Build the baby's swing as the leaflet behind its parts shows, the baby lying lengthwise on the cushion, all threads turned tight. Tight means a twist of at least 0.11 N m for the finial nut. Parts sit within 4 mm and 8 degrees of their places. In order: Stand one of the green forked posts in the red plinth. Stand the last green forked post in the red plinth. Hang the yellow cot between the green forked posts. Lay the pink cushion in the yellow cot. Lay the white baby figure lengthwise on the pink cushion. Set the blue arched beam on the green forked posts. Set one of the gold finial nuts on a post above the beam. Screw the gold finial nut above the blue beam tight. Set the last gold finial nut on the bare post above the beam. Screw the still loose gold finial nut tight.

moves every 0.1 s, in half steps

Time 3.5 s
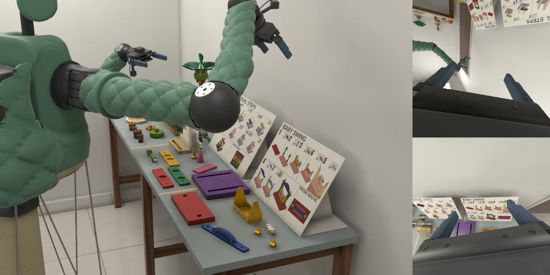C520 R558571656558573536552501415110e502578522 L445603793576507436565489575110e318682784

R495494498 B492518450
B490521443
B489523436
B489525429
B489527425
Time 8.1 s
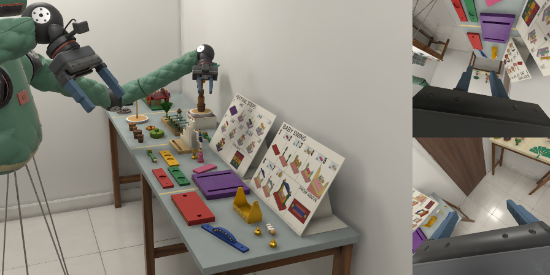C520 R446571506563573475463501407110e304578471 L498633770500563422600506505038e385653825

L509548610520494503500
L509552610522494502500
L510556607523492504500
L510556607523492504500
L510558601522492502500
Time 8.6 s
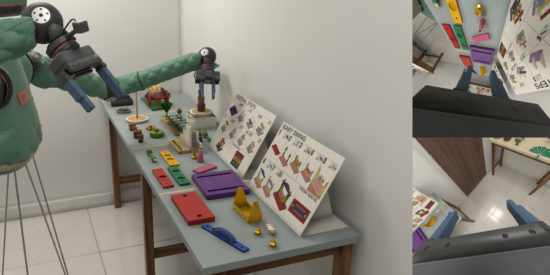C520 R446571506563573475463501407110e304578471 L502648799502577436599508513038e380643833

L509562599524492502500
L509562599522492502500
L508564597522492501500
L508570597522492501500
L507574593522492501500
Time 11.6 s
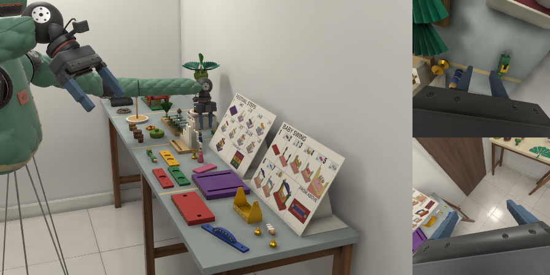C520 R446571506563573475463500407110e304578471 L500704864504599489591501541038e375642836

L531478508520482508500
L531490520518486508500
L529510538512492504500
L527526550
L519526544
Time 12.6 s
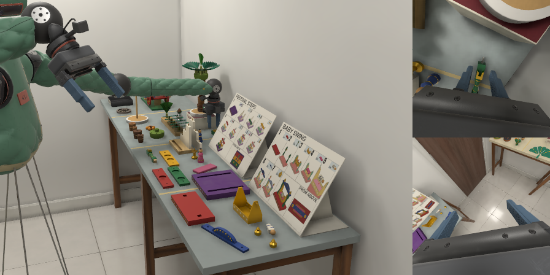C520 R446571506563573475463501407110e304578471 L509707875501600500587499548038e393638827

hold
hold
hold
hold
L498498501
hold
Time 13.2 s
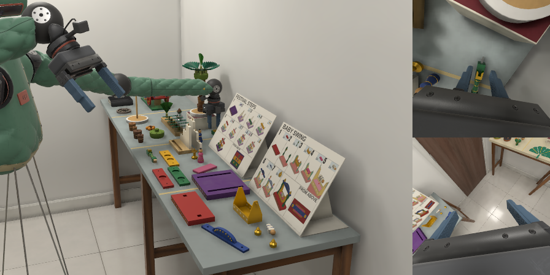C520 R446571506563573475463501407110e304578471 L510707875501600500587499549038e393638826

hold
hold
L495506498
L495516498501498502500
L496526500
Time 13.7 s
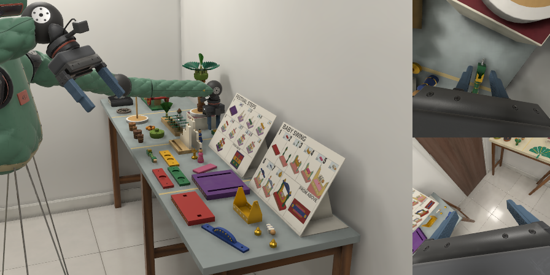C520 R446571506563573475463501407110e304578471 L509710875500600500587500549038e393638826

L497530499
L496530500
L497522499
L497510499
hold
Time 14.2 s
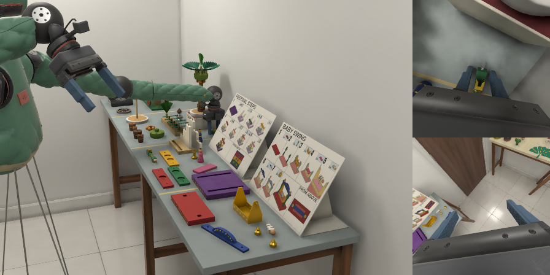C520 R446571506563573475463501407110e304578471 L509716875500600500587500549038e395640823

hold
L496496500500500500462
hold
L498498501
hold
hold
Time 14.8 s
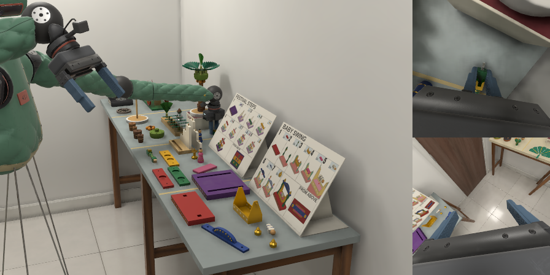C520 R446571506563573475463501407110e304578471 L509716875500600500587500549019e396640823

hold
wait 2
L497478499
L497456499
L496430501e500484506
L496412500
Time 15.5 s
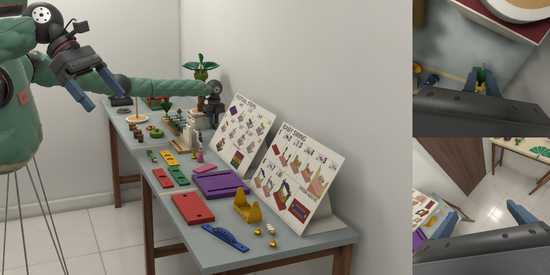C520 R446571506563573475463501407110e304578471 L509708875500600501587500549019e393638826

L497406499
L498400501
L499404498
L497404499
L497404499
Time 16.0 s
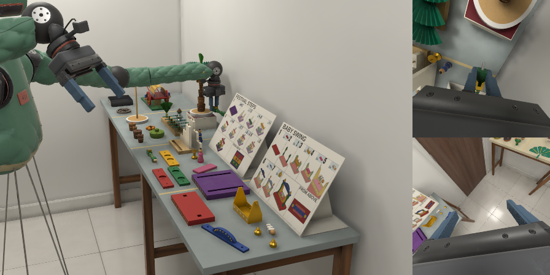C520 R446571506563573475463501407110e304578471 L509681875500600501587500549019e390630832

L499402496
L496408484496494500500
L496416465493486498500e506488500
L494442438488476496500
L493466417483470496500
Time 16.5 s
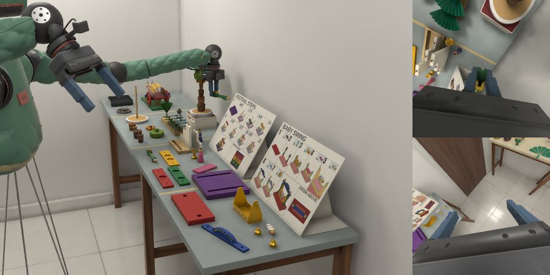C520 R446571506563573475463501407110e304578471 L509662867502600496582501558019e388625835

L491478407480468497500
L492482403480466499500
L493484400480466499500
L492486398478466499500e494538489
L493486400477466502500e497538486
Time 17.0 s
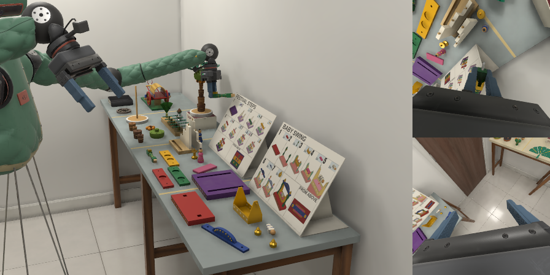C520 R446571506563573475463501407110e304578471 L507657839508597478558513580019e381633836

L492488398477466502500e499538485
L492490398478466504500e499538485
L492490398478468504500e500538483
L493490400478468504500
L493492402477468507500
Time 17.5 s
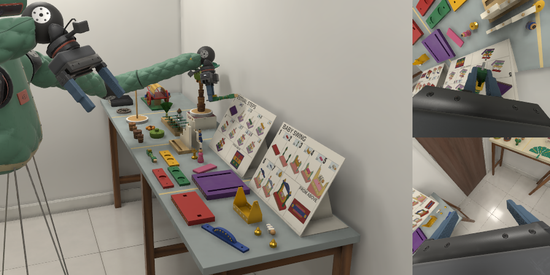C520 R446571506563573475463501407110e304578471 L506655812513592463530532590019e378642834

L490494399476468509500
L491492401478470508500
L491494401478470508500e507544474
L493494400476470509500
L492494405474470512500
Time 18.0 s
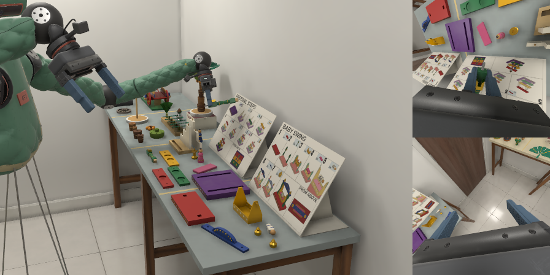C520 R446571506563573475463501407110e304578471 L504654788517585451505549587019e378653829

L492494405474472512500
L492496405474472512500
L492498403475472514500e509548460
L491498401473474514500e512550457
L492498403473476514500e512548457
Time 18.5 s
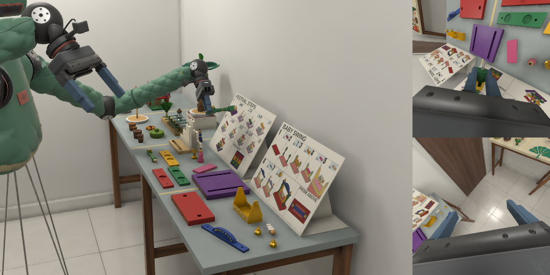C520 R446571506563573475463501407110e304578471 L502653759523574436474568569019e378664821

L492500403474476516500e512546457
L492500403475476518500e510546453
L491498407475476518500e510546452
L492500411473478519500
L492502409473480519500
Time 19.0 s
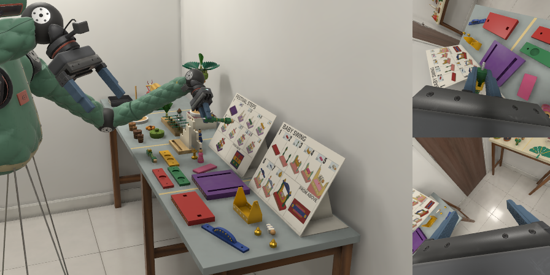C520 R446571506563573475463501407110e305578471 L501654734526561425449575543019e379676810

L492502409473480519500
L492502409473480519500
L490502405472480521500e506550436
L490504405472482521500e504552430
L492504405472484521500e503548428
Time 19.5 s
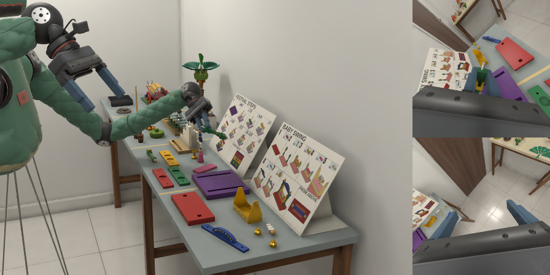C520 R446571506563573475463501407110e305578471 L499655708530547417430570514019e379689795

L491506407472486521500e503546428
L490508405472486523500e500546425
L491510407472486523500e499546423
L492508409472486523500e496544420
L490510410470488524500
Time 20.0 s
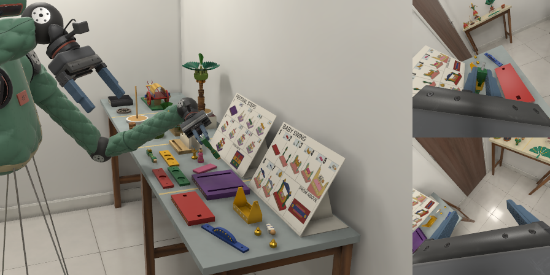C520 R446571506563573475463501407110e305578470 L497658683532531411416553488019e378701777

L490512410470490524500
L491514414471492526500
L492516409471492526500
L492516409470492524500
L490520405471494526500e479534399
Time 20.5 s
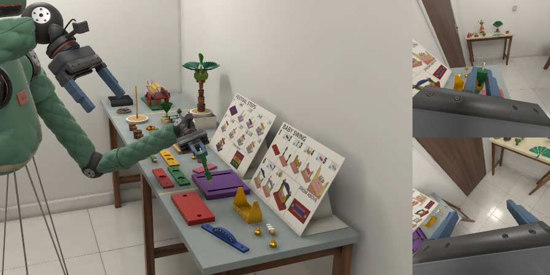C520 R446571506563573475463501407110e305578470 L496663658534514407408527471019e374711755

L489522408471496526500
L491528414471496526500
L491540424472498523500
L493550441479498518500
L494544468489500511500
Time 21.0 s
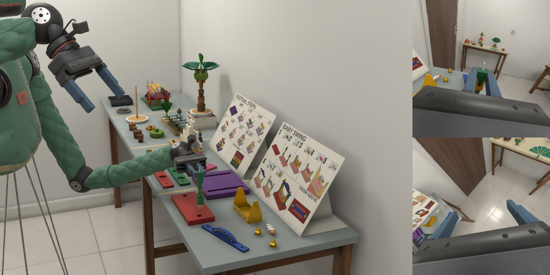C520 R446571505563573475463501407110e305578470 L494674638534500406406500466019e366718733

L496534489495500504500
L499516503
hold
hold
hold
hold
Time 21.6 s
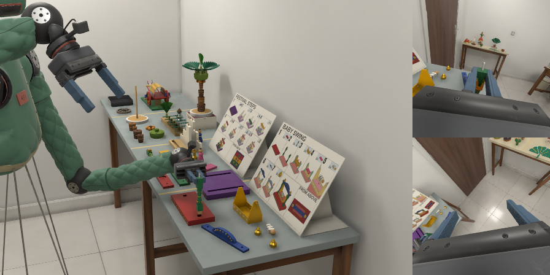C520 R446571506563573475463501407110e305578470 L494677637534500406406500466019e363719731

hold
L497496503
hold
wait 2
L497504503
L498510505
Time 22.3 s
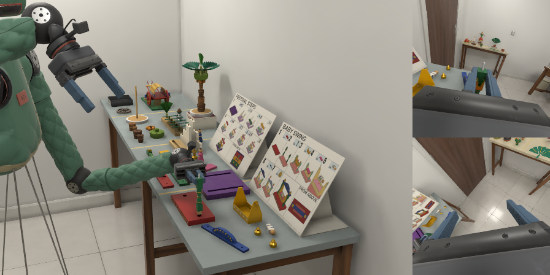C520 R446571506563573475463501407110e306578470 L494678638534500406406500466019e363719731

L498518505499502498500
L497522503
L496520501
L498512501
L498504501
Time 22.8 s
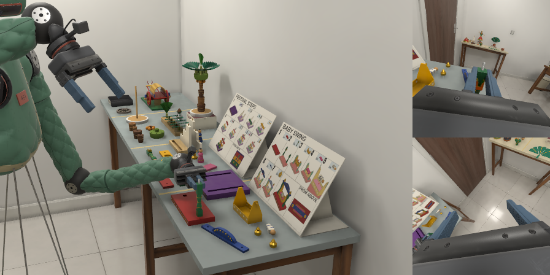C520 R446571506563573475463501407110e306578470 L494683638533499406406500467019e361719731

hold
hold
L499498503500500500519
hold
hold
hold
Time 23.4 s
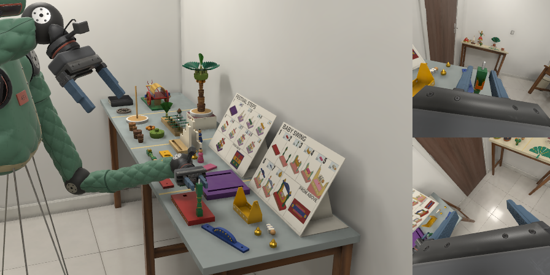C520 R446571506563573475463501407110e306578470 L494683638533499406406500467038e361719731

L496490501e505500490
L496478501
L498462501
L499446503
L499444503
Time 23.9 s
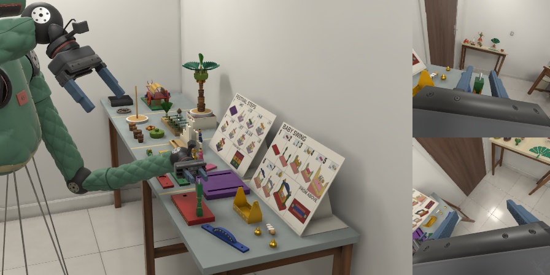C520 R446571506563573475463501407110e306578470 L494675638533499406406501467038e364719731

L499456503
L498474501
L496488501500500500500
hold
hold
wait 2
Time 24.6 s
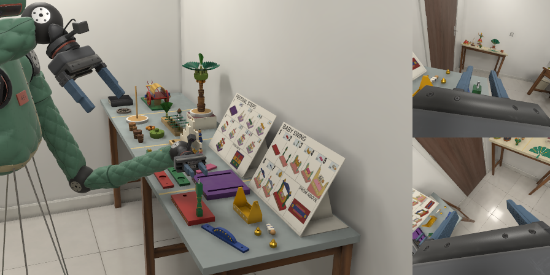C520 R446571506563573475463501407110e306578470 L494671638533499406406500467038e366718732

B496497506
B487489519
B475478536
B466469551
B460464560
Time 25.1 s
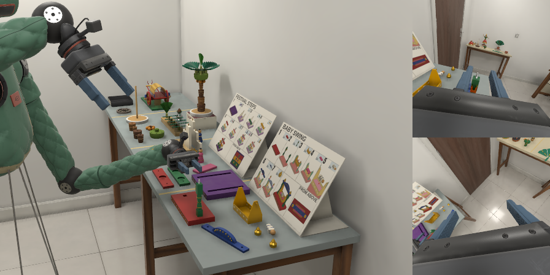C520 R453571512565573482473500404110e314578462 L487671648542499409409500458038e350718729

B458462562
B458462562
B462466556
B471475543
B483485525
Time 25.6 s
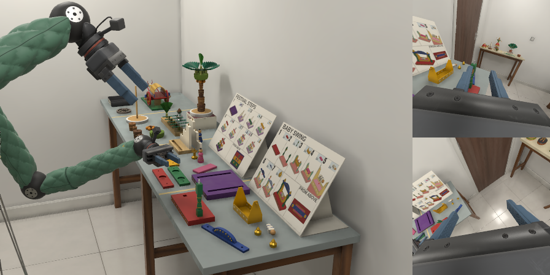C520 R462571523568573496493501400110e340578449 L468671664560500420420501440038e319718716

hold
hold
hold
hold
hold
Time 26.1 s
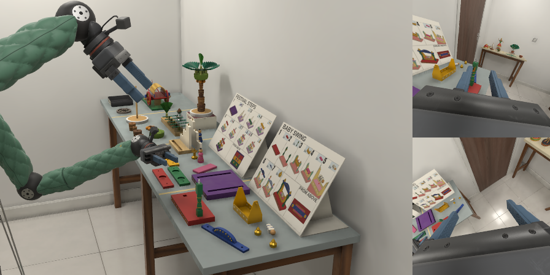C520 R464571526568573496494500400110e342578447 L468671666561499421421500439038e316718715

hold
hold
hold
hold
hold
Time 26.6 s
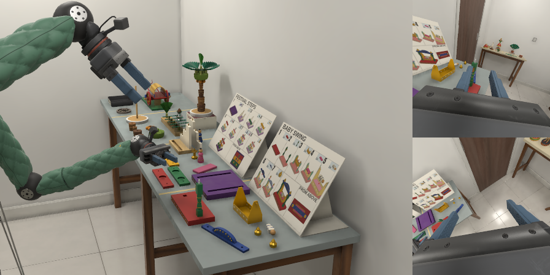C520 R464571525568573496494501400110e341578447 L467671665561499421421500439038e316718715

hold
hold
L496496500501500497500
L498498501505502496500
L498500501506504493500
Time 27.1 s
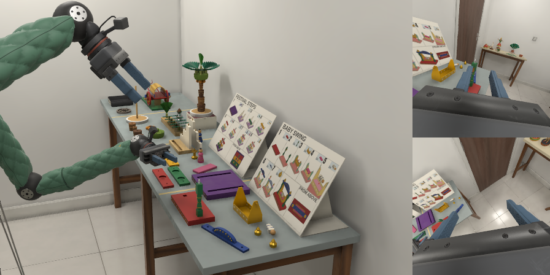C520 R463571525568573496494501400110e341578447 L467671665561500421421502439038e317718715

L498502501510504492500
L496502500511504489500e512492521
L496502501514506486500
L497504503515508484500e516486532
L497506503517510483500
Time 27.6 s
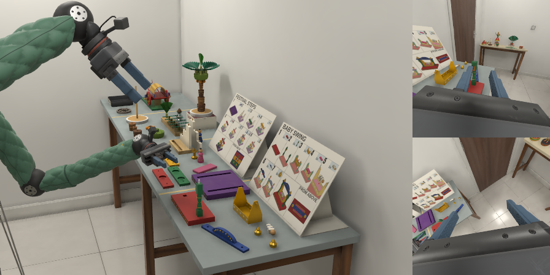C520 R463571525568573496494501400110e341578447 L467672665557502418419515444038e318716722

L497506503518510480500e518484536
L496508506521510477500e518482542
L495508508523510476500e517480547
L496512512524512474500e519476546
L495514515526514471500e521474550
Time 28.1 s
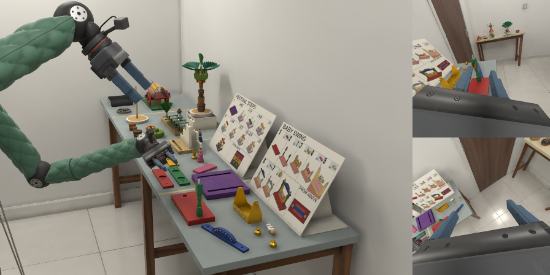C520 R463571525568573496494501400110e341578447 L467676667550508414420544459038e321711733

L494514519525514469500e520472552
L493516522525516469500e518470555
L493514528527516469500e521466556
L495516532528518466500e520462559
L492518537527518464500e518460559
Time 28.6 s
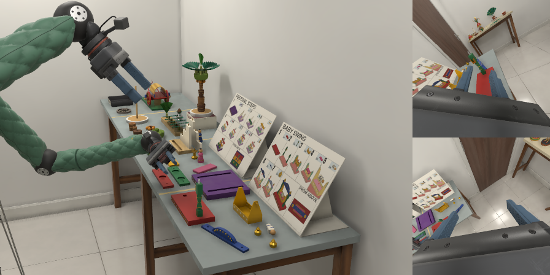C520 R463571525568573496494501400110e341578447 L466681673540517410434573484038e324703749

L493518543527518462500e516458560
L492516548527518462500e514456561
L493516556526520460500e515452563
L493516560524520461500e514450561
L491514567524520461500e510448562
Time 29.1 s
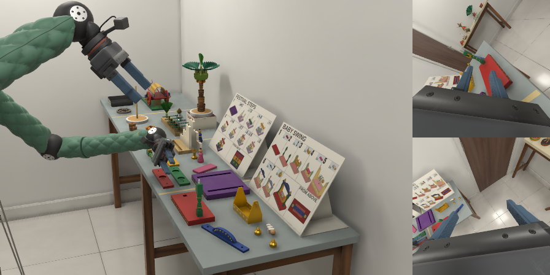C520 R463571525568573496494501400110e340578447 L465686686532525409463592513038e326692766

L490512572524520461500e509446563
L490512576523522459500e508444561
L488510581523522459500e505442558
L485508587523520459500e500442558
L483506592521520460500e496440557
